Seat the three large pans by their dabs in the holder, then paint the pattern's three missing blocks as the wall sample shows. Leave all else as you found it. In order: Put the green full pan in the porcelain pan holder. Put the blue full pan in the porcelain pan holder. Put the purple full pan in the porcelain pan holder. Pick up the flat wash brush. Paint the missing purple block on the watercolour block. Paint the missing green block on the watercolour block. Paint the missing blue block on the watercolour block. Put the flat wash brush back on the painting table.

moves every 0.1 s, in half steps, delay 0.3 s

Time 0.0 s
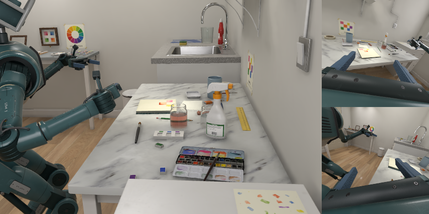C518 R444574541479512597588458524110e389589459 L403573689584507447447499415110e301605683

hold
E490501
E465504
E431507
E400510
E382512
E381512
E400510
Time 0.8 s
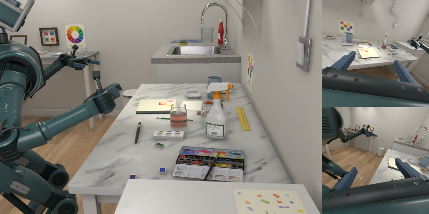C518 R444574541479512597588458524110e389589459 L403573689584507447447499415110e301605683

E434507
hold
hold
hold
hold
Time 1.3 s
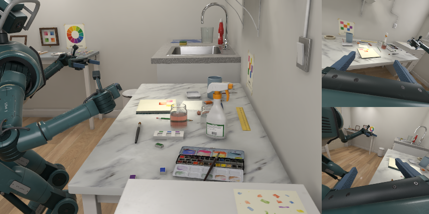C518 R444574541479512597588458524110e389589459 L403573689584507447447499415110e301605683

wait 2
R507504504498504501460
R520508511494508502460
R537514521486514504460
R553522529481522505460
R571530539475532509464
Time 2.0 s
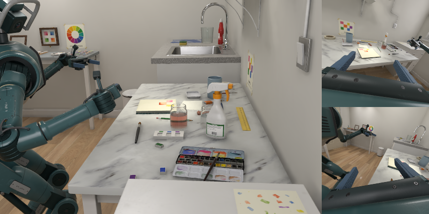C518 R445575542481513597588459522101e389589459 L403573689584507447447499415110e301605683

R580532545473536509500e546426488
R563526535479528508500
R541516520487518506500
R528512513491514505500
R526510514491512505500
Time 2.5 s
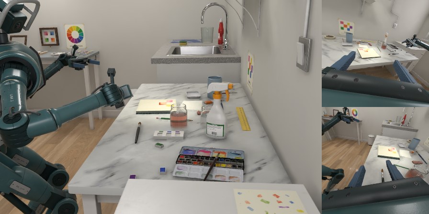C518 R461581551503531595595468508056e397577457 L403573689584507447447499415110e301605683

R525510514493512504500e523438500
R525510510493512504500e519446501
R525512510491512505500e519490509
R538516509488518507500e518530514
R553528506481528513500
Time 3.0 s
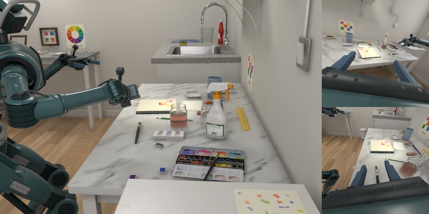C518 R469585555512539591596473499052e404563456 L403573689584507447447499415110e301605683

R563534487476536517500
R560534453474542519500
R552536422473544524500
R545536405476542525500
R540536400478542527500
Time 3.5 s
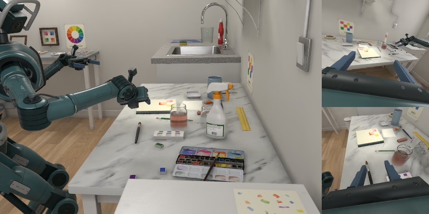C518 R481591554527555579596482479052e410567460 L403573689584507447447499415110e301605683

R536536401480540526500
R531536415483534523500
R524542436488526518500
R514542459493518512500
R505536480495508505500
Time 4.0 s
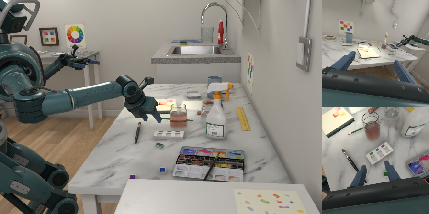C518 R492600531536575555586496449052e410561459 L403573689584507447447499415110e301605683

R500524494
R500512500
hold
hold
hold
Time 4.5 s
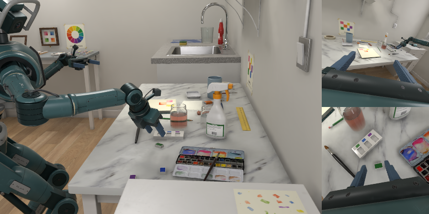C518 R495610521536582545578500438052e410563459 L403573689584507447447499415110e301605683

hold
R504510501
R509524502
R511538503501500502500
R512542505
R507536504
R502526501
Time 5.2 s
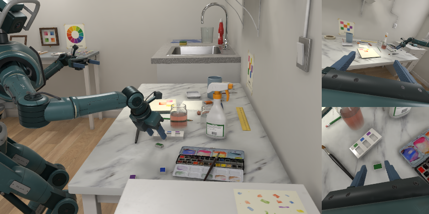C518 R496613522536582545578500438052e411565460 L403573689584507447447499415110e301605683

R499514498
hold
R500500500
R500500500500500500474
hold
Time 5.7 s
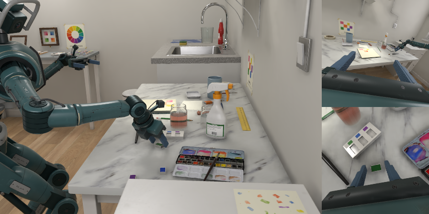C518 R498620522535582545578501438052e412570462 L403573689584507447447499415110e301605683

hold
hold
hold
hold
R500498500500500500495
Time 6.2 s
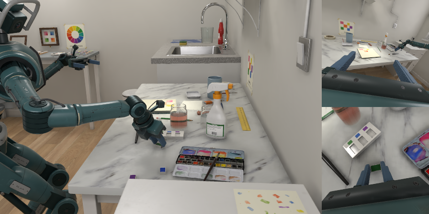C518 R498620522535582545578501438030e412570462 L403573689584507447447499415110e301605683

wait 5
R500490500
R501476502
R502458506500506500500
R501450510500514500500
R502460522500530500500
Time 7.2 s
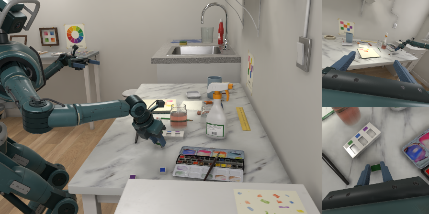C518 R498620522535582545578501438029e412570462 L403573689584507447447499415110e301605683

R501480535498544501500
R501492543498554501500
R502494545499558498500
R500494546501560498500
R499494544501562498500
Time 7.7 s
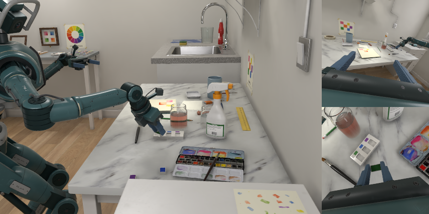C518 R498610527543583536564500423029e413568463 L403573689584507447447499415110e301605683

R499494542500560500500
R498496540500558500500
R499508533500548500500
R498522523499534498500
R499528511499518498500
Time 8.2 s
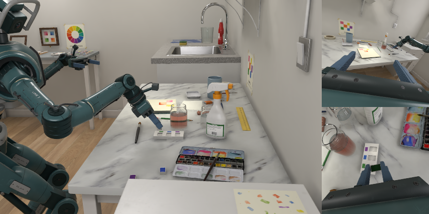C518 R498609537556582512520500402029e423580475 L403573689584507447447499415110e301605683

R499526502500506500500
R500516500
R500506500
hold
hold
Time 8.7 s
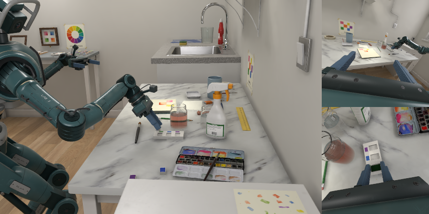C518 R498613544557582493488500401029e427586485 L403573689584507447447499415110e301605683

R500500500
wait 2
R502502499
R504506499
R506508498
R506508498
R504510499
R502510499
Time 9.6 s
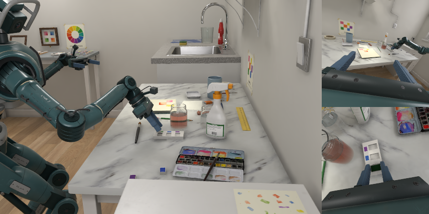C518 R498614544557582493489500401029e427587485 L403573689584507447447499415110e301605683

R500508500
R500508500
R500508500
R500508500
hold
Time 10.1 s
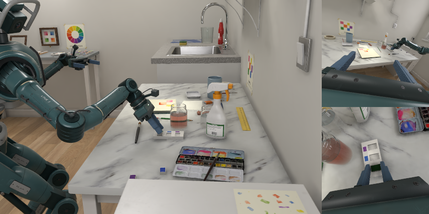C518 R499617543557582493489500401029e427587485 L403573689584507447447499415110e301605683

hold
R500500500500500500513
hold
hold
hold
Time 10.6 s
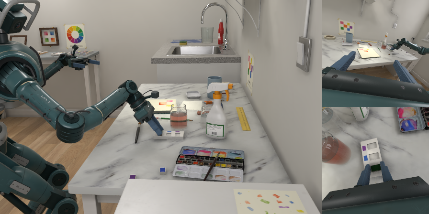C518 R499618543557582493489500401029e427588485 L403573689584507447447499415110e301605683

hold
hold
R500486500
R501472496500500500510
R501460479
R503456458500498500500
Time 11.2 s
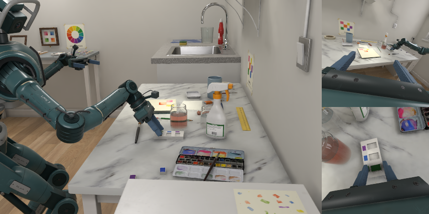C518 R499618543557582493489500401042e427588485 L403573689584507447447499415110e301605683

R504466429500496500500
R505484403501494502500
R505496387501494502500
R504496385500494500500
R504494385500494500500
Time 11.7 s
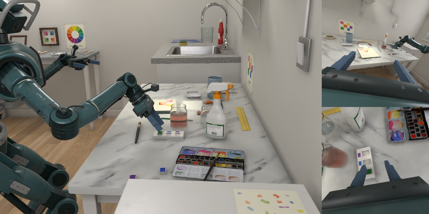C518 R499609532557582494491500400052e425582479 L403573689584507447447499415110e301605683

R504494385500494500500
R504494385500494500500
R505494387500494500500
R505494387500494500500
R504496393500494500500
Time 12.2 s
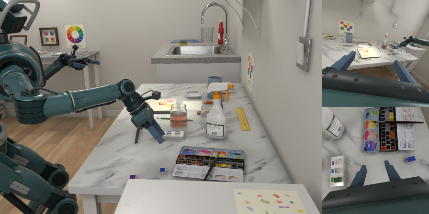C518 R500608501557582498496500400052e410562459 L403573689584507447447499415110e301605683

R503504412
R501516435500498500500
R501528465
R501530487
R499520498
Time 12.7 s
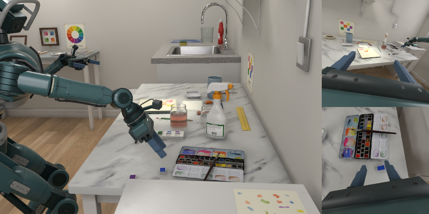C518 R501607476557582501501500400052e401540455 L403573689584507447447499415110e301605683

R500506500
hold
hold
hold
R499510502
R500520506
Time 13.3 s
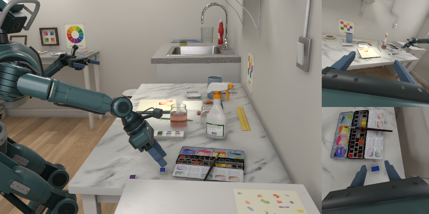C518 R502612471557582501501500400052e401541455 L403573689584507447447499415110e301605683

R500530508
R500532506
R499530504
R499522502
R500512500
hold
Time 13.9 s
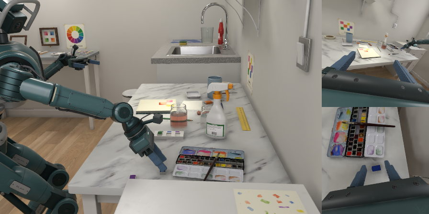C518 R501617472557582501501500400052e403544455 L403573689584507447447499415110e301605683

hold
R498500501500500500474
hold
hold
hold
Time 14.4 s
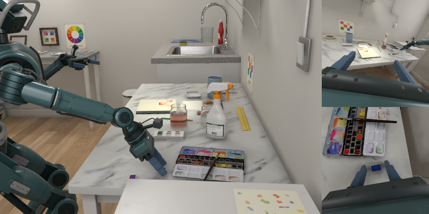C518 R501621473557582501501500400052e403546455 L403573689584507447447499415110e301605683

hold
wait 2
R502500499500500500495
hold
R500500500
hold
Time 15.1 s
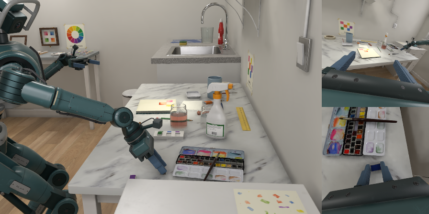C518 R501621473557582501501500400029e403546455 L403573689584507447447499415110e301605683

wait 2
R500486500
R501472504
R503454518500502500500
R504450536
R506462567500504500500
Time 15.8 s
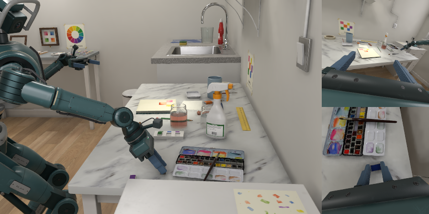C518 R501620473557582501501500400029e403545455 L403573689584507447447499415110e301605683

R507484595500504500500
R510494607500506500500
R511496611500506500500e543608530
R510496613500506500500e552604546
R510496613500506500500
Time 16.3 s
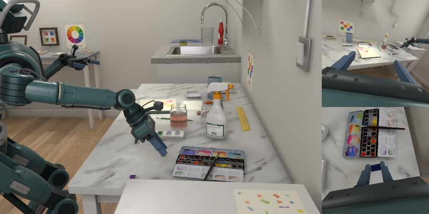C518 R502611484557582499499500400029e405549456 L403573689584507447447499415110e301605683

R508498614500506500500
R510496613500506500500
R510496613500506500500
R508498606500506500500
R506510583
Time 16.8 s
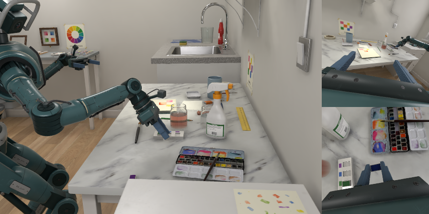C518 R505609513557582496493500400029e418575469 L403573689584507447447499415110e301605683

R503522559499502498500
R503528532
R501528512
R498518501
hold
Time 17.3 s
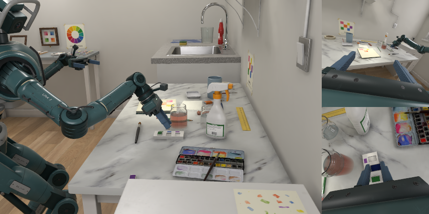C518 R507611541557582493489500401029e430585488 L403573689584507447447499415110e301605683

R500500500
hold
hold
hold
R502502499
R502508499
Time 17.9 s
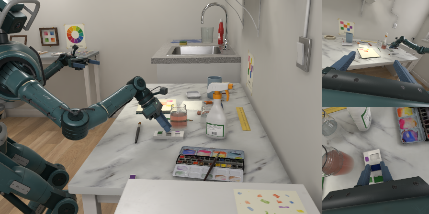C518 R507614542557582493489500401029e430587489 L403573689584507447447499415110e301605683

R504510499
R502510499
R500510500
R500510500
R500508500
R500508500
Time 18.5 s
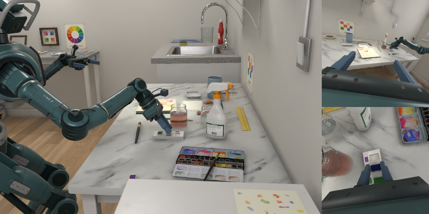C518 R508616542557582493489500401029e429587489 L403573689584507447447499415110e301605683

R500510500
hold
hold
hold
R500502500
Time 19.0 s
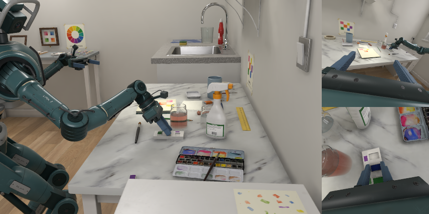C518 R508618542557582493489500401029e429588489 L402573689584507447447499415110e301605683

R500502500501500502513
hold
hold
hold
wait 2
R500488500
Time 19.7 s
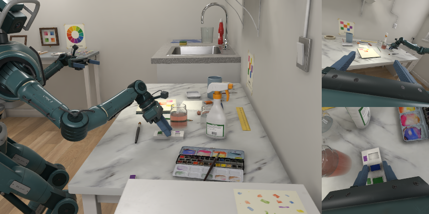C518 R508618542557582494488500401042e429588489 L403573689584507447447499415110e301605683

R499470498498500501510
R495444483
R487426466500500500500
R481420443
R474424426500498500500
R469428417500496500500
R469428415
